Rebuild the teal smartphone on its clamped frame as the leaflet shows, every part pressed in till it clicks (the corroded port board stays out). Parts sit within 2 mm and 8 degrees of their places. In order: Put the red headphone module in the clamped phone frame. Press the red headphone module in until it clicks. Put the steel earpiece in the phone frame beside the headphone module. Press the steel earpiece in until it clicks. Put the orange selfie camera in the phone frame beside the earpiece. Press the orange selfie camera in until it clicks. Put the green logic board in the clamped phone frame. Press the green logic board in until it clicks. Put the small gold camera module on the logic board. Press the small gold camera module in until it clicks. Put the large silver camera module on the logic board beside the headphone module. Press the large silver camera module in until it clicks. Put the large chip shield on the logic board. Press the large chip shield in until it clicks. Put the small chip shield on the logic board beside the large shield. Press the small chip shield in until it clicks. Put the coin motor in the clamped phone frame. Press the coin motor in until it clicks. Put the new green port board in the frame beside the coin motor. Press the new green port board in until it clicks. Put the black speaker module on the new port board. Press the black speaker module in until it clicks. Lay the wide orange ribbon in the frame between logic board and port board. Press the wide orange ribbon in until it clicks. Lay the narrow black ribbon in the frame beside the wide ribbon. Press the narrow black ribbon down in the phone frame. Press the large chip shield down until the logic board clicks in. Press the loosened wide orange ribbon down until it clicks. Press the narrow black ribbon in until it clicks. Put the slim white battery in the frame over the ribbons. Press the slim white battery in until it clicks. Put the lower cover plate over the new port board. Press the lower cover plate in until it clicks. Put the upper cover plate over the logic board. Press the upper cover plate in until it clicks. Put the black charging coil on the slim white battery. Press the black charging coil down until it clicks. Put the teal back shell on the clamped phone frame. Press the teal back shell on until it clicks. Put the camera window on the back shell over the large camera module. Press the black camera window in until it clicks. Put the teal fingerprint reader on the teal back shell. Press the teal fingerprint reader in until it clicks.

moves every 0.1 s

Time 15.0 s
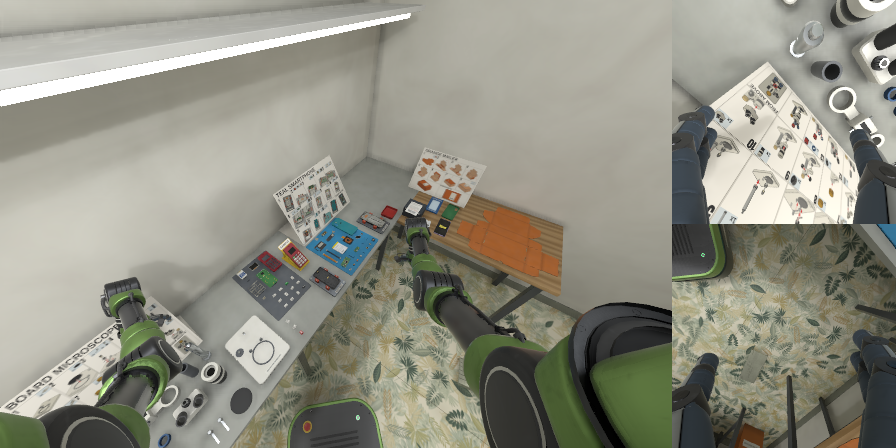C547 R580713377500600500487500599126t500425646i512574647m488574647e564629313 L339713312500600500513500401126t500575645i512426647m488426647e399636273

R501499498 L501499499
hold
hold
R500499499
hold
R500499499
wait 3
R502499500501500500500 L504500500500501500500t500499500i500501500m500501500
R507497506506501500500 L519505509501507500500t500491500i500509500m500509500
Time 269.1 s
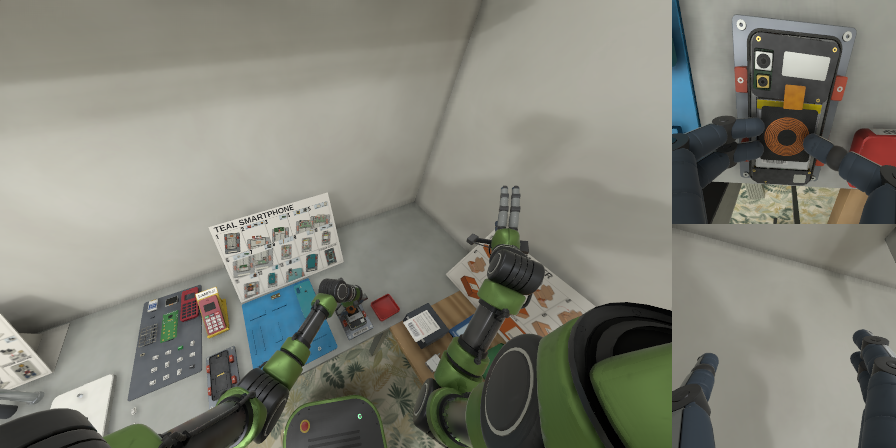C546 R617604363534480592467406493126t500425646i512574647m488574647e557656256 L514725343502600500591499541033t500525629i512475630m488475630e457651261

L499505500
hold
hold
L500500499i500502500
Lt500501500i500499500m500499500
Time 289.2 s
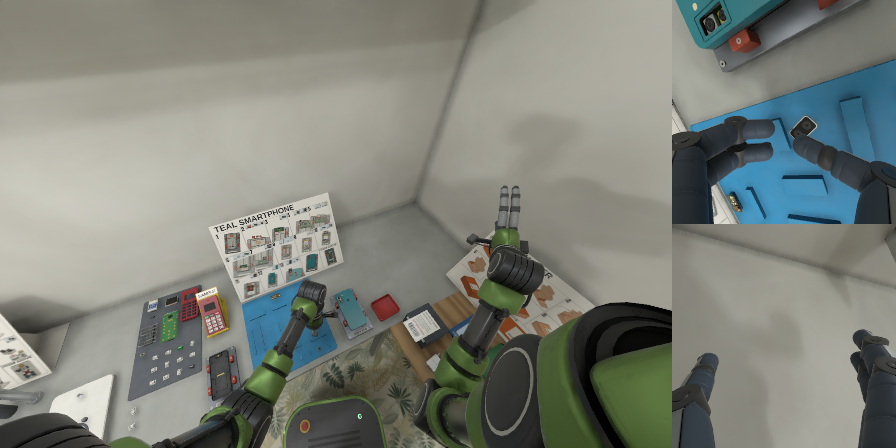C546 R617604363534480592467406493126t500425646i512574647m488574647e557656256 L480726336499594534503534406017t500517627i512483629m488483629e449654253

L499501497492451498500t500491496i500508497m500507497
L499501498492451497500t500498500i500501500m500501500
L498501498492451496500t500503503i500497502m500498502
L498501499493451495500i500495503
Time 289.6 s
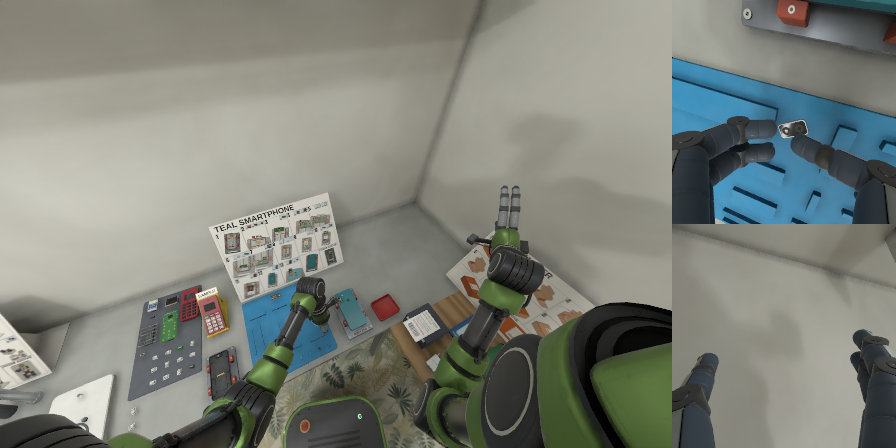C546 R617604363534480592467406493126t500425646i512574647m488574647e557656256 L480726335485597520556525421014t500516628i512484630m488485630e450653257

L498501499494451494500
L498501498495451493500t500502501
L497501497496451493500
L497501497498451492500
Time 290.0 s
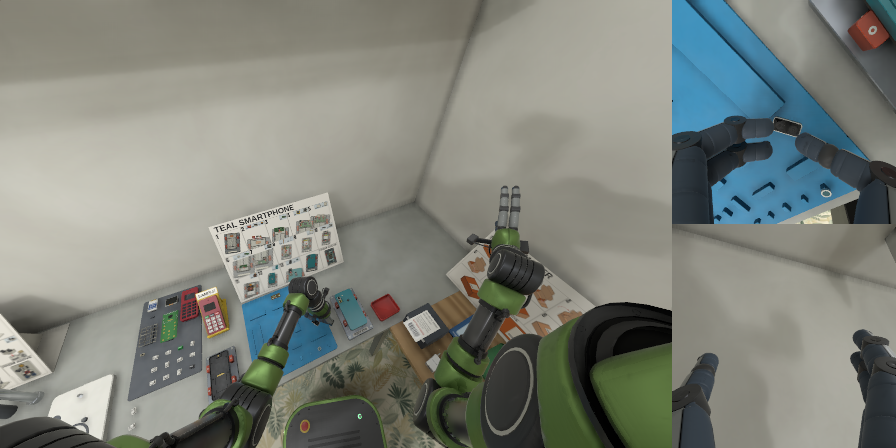C547 R617604363534480592467406493126t500425646i512574647m488574647e557656256 L479727334485599505592516464018t500518629i512483631m488483630e449653256

L497501498499451492500
L497502497500451492500
L497501498501451492500
L497501497502452492500
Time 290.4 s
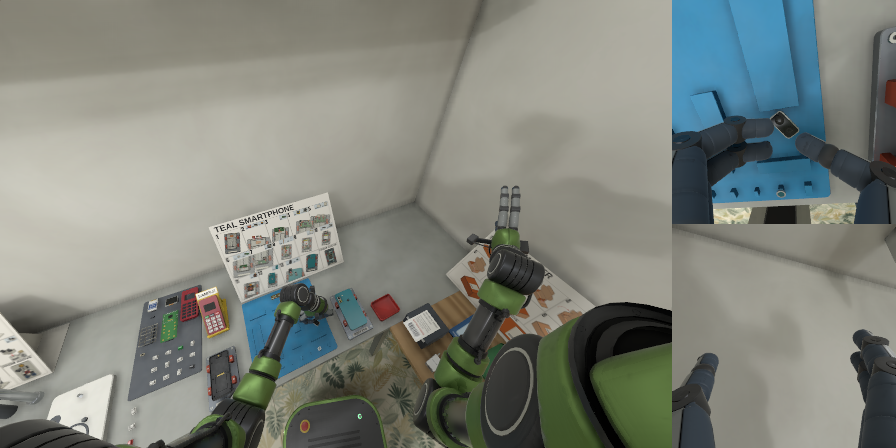C546 R617604363534480592467406493126t500425646i512574647m488574647e557656256 L479727334493600498597507521018t500519629i512483631m488483630e446655249

L497501497503452492500
L497501496505451493500
L498501496506453493500
L499501497506460495500
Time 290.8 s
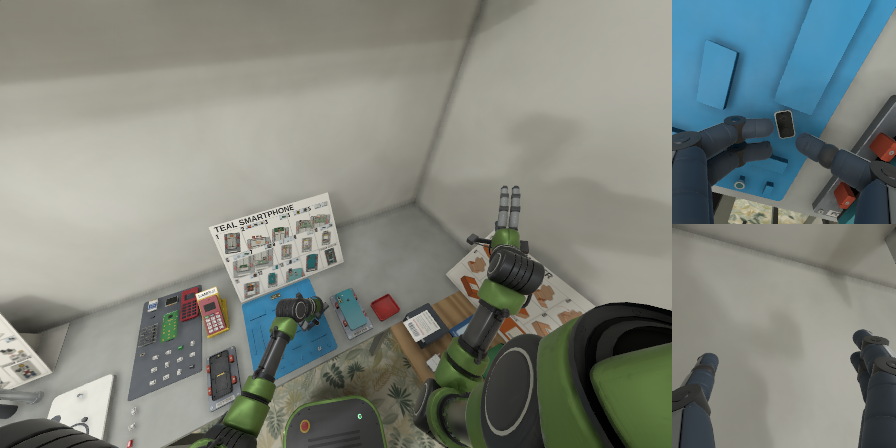C546 R617604363534480592466406493126t500425646i512574647m488574647e557656256 L478728333502600502571497570018t500519629i512483631m488483630e443656239

L499501498505470496500
L499500499503482498500
hold
hold
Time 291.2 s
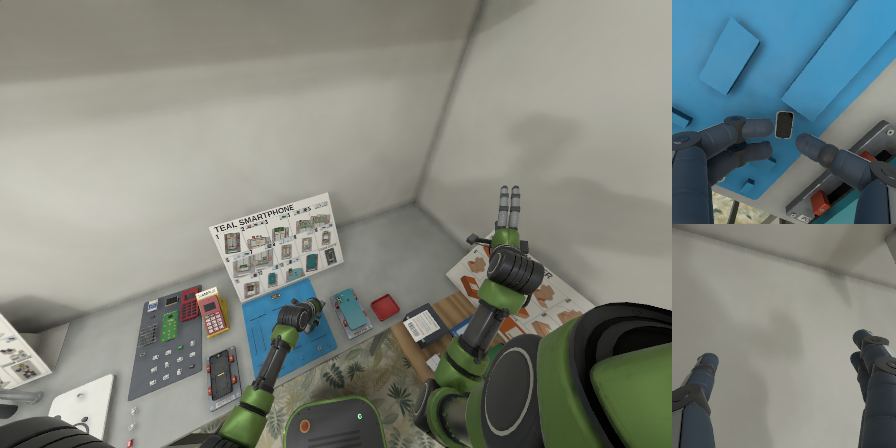C546 R617604363534480592466406493126t500425646i512574647m488574647e557656257 L478728333504600506554493584018t500519629i512483631m488483630e442656234

hold
hold
L501507498
L501514498t500498499i500502500m500501500
L501517498t500498500
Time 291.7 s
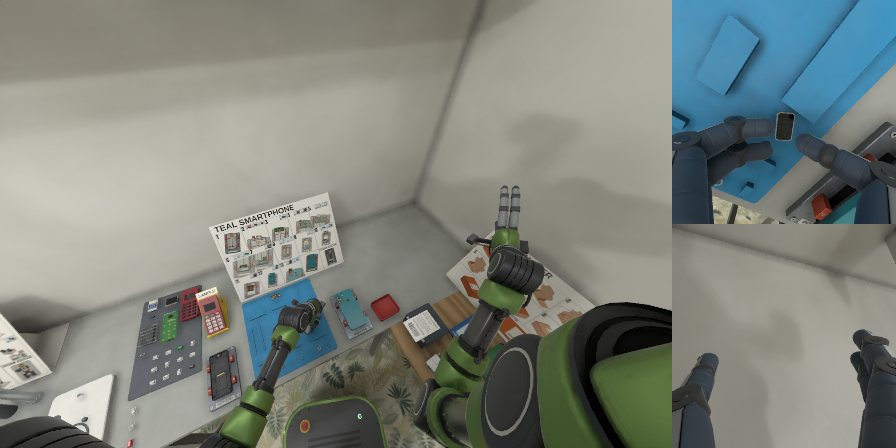C546 R617604363534480592466406493126t500425646i512574647m488574647e557656257 L478730333504600506554493584018t500518629i512483631m488483630e442656234

L500514499t500498499i500501499
L500509499t500501500i500501500
L500506499t500500501
Lt500500501
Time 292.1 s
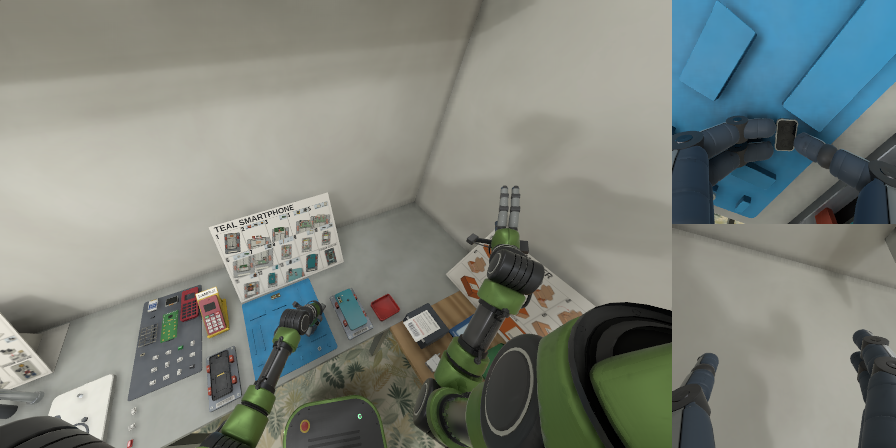C546 R617604363534480592467406493126t500425646i512574647m488574647e557656256 L478734333504600506554493584016t500517629i512485630m488484630e442656235

hold
Lt500496500i500504500m500504500
Lt500495500
Lt500495500i500505501m500505501
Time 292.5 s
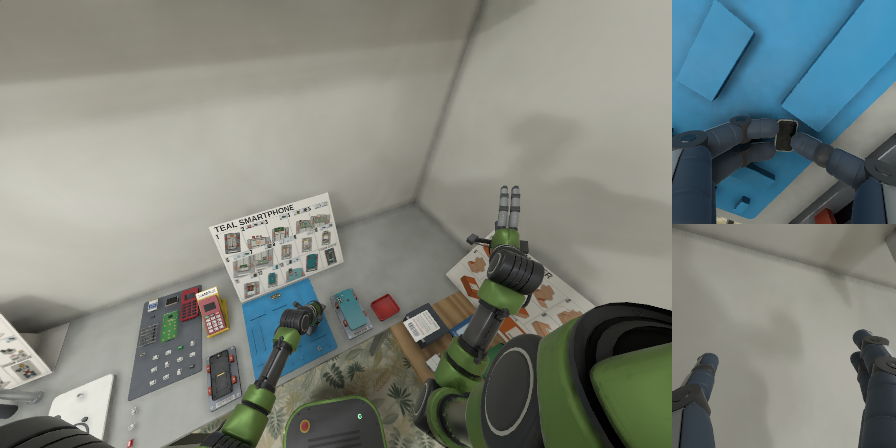C546 R617604363534480592467406493126t500425646i512574647m488574647e557656257 L479734333504600506554493584010t500514630i512487631m488486630e442656235

Lt500495500i500502500m500505500
Lt500495500i500500499m500499500
Lt500498499i500502499m500501499
L499502498t500497497i500503498m500503498
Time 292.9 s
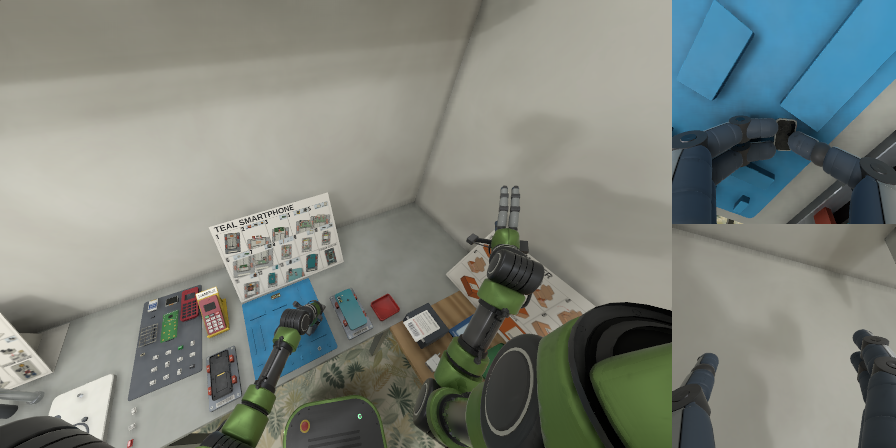C546 R617604363534480592467406493126t500425646i512574647m488574647e557656257 L479734333504600506554493584009t500513630i512486631m488486631e442656235

L499500498t500498498i500504498
L499497498
L499494498i500503499
L499490498
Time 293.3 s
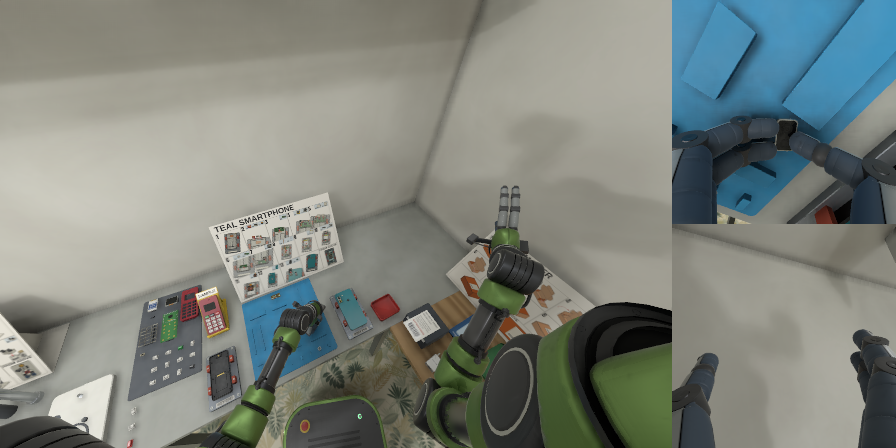C546 R617604363534480592467406493126t500425646i512574647m488574647e557656256 L478733333504600506554493584009t500513630i512487631m488487631e442656235

L500487499
L500486499
L500490499
hold
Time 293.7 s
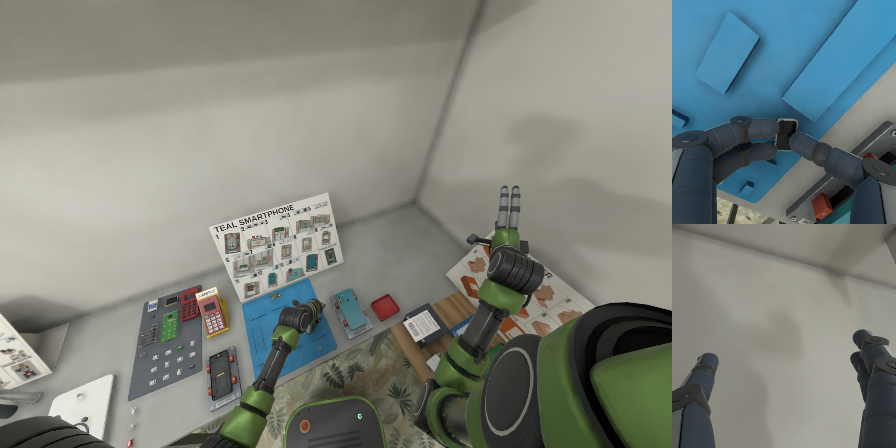C546 R617604363534480592466406493126t500425646i512574647m488574647e557656257 L479729333504600506554493584009t500513630i512487631m488487631e442656234

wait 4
L500499500
hold
L500499500
hold
hold
L508486506500506500500
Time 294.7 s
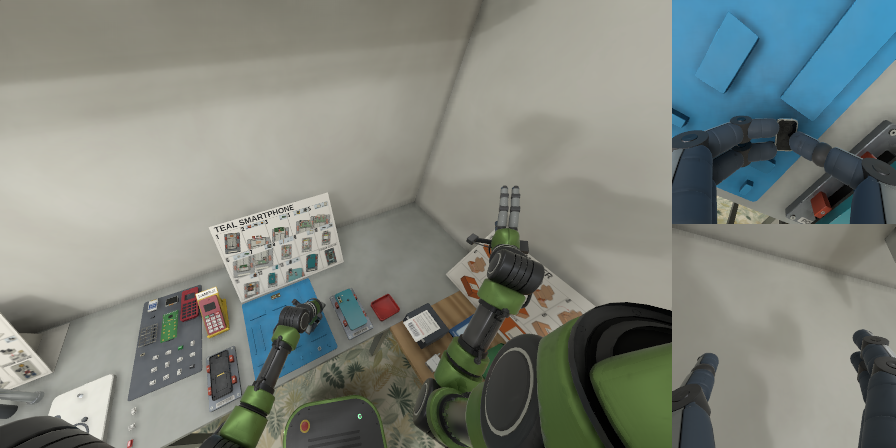C546 R617604363534480592467406493126t500425646i512574647m488574647e557656257 L479729333504600506555493583009t500513630i512487631m488487631e442656234

L517475514500512500500
L530475526500521500500
L539487533500527500500
L546495538500531499500
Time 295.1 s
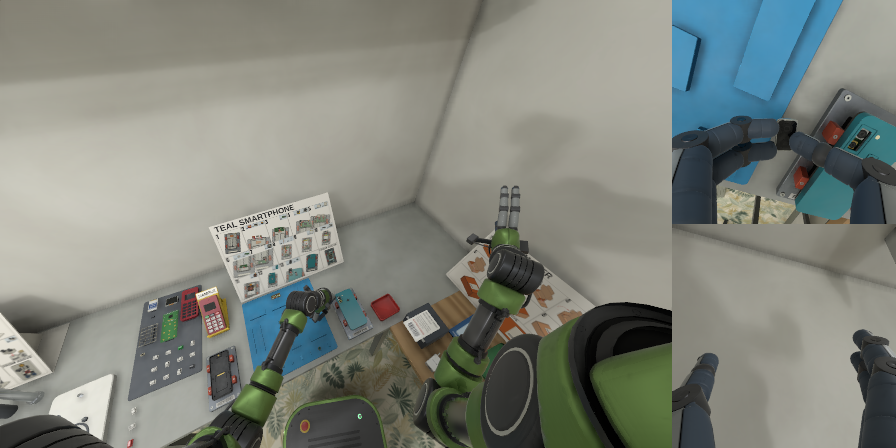C546 R617604363534480592466406493126t500425646i512574647m488574647e557656257 L489723342504600505573494568009t500513630i512487631m488487631e445656244

L546498539500531499500
L540497532500527499500
L530495524500520499500
L517496513500512499500
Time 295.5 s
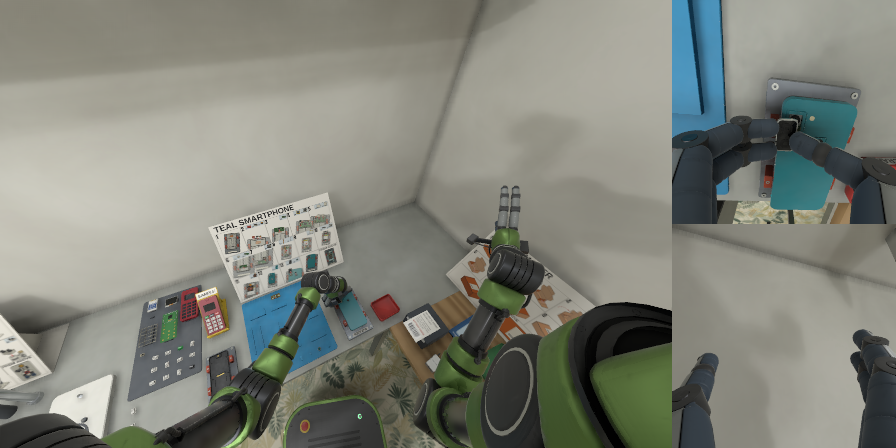C547 R617605363534481592467406493126t500425646i512574647m488574647e557656256 L502722352506600503590493543009t500513630i512487631m488487631e452651262

hold
hold
hold
hold
hold
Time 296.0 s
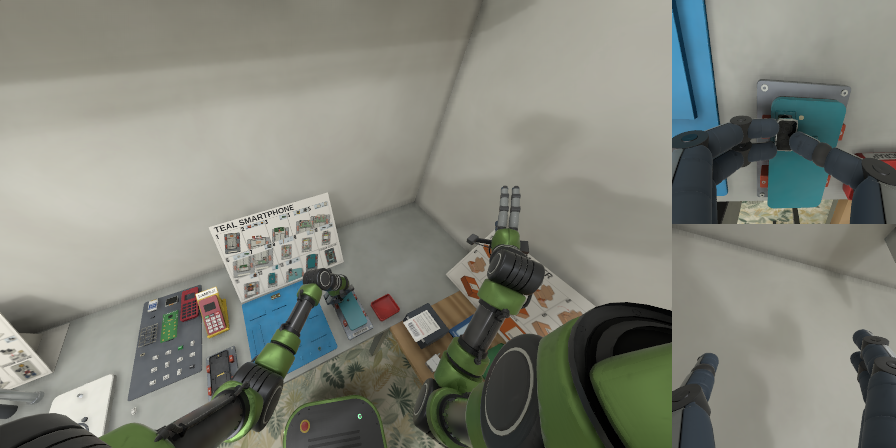C546 R617604363534480592467406493126t500425646i512574647m488574647e557656256 L503722353507600502591493540009t500513630i512487631m488487631e454650265

L500504499
L500508499500499499500
L499509499
L499507499
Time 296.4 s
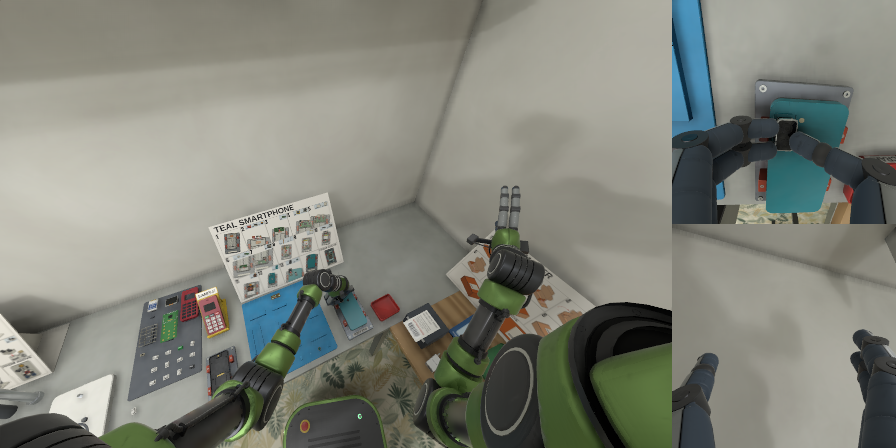C547 R617604363534480592467406493126t500425646i512574647m488574647e557656256 L504724353507600502591493541009t500513630i512487631m488487631e454650265

L499504499500500500500
L499502499
hold
Li500502499m500502499
Lt500499500i500501500m500501500
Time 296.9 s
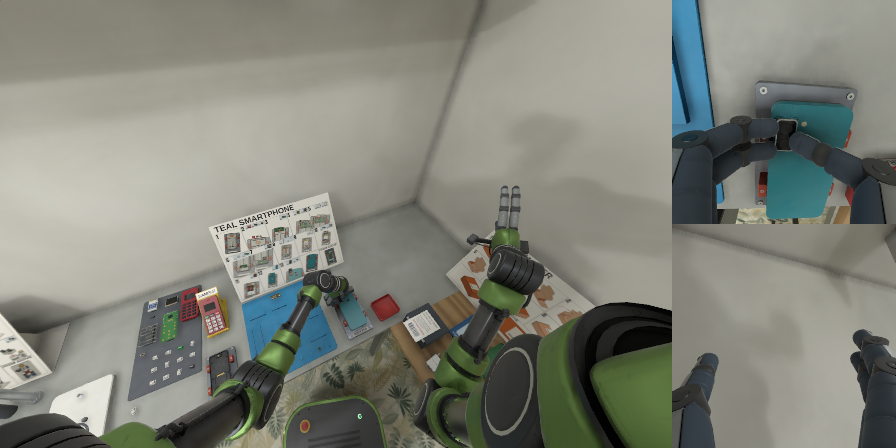C546 R617604363534480592467406493126t500425646i512574647m488574647e557656256 L503725353507600502591493541009t500513630i512487631m488487631e454650266

Lt500501500i500499500m500499500
Lt500503500i500498500m500498500
Lt500504500i500496500m500496500
L500500499m500497500
